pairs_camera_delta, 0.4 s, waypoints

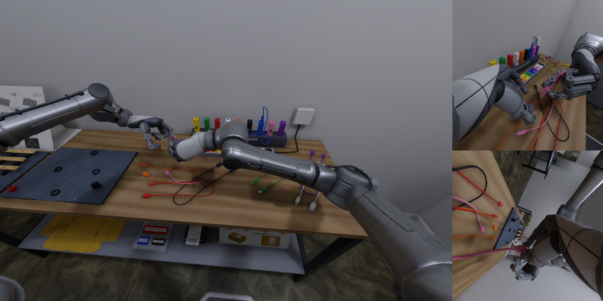R -181 -15 584, -66 -21 72, -71 50 -50, 2, tips 17 39 134, 17 65 135, 7 49 68, -11 46 60. L -230 -23 620, 50 86 14, -69 49 -53, 15, tips 16 -29 122, 18 -73 124, 7 -47 80, -11 -44 71. Base. Head 4 42. Camera 557, 0 -74 -68

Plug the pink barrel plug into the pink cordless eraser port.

R: position x=+0 y=+0 z=+0 grip=-2 thumb thumb_x=+5 thumb_y=+36 thumb_z=-17 index index_x=+7 index_y=-34 index_z=-18 middle middle_x=+0 middle_y=+0 middle_z=+0 ring ring_x=+0 ring_y=+0 ring_z=+0 | L: position x=-28 y=+24 z=+26 rotation rx=+17.9 ry=-13.4 rz=+13.5 grip=-1 thumb thumb_x=+0 thumb_y=+0 thumb_z=+0 index index_x=+0 index_y=+0 index_z=+0 middle middle_x=+0 middle_y=+0 middle_z=+0 ring ring_x=+0 ring_y=+0 ring_z=+0 | base forward=+0 left=+0 turn_left=+0.0 | head pan=-0.1 tilt=+0.0
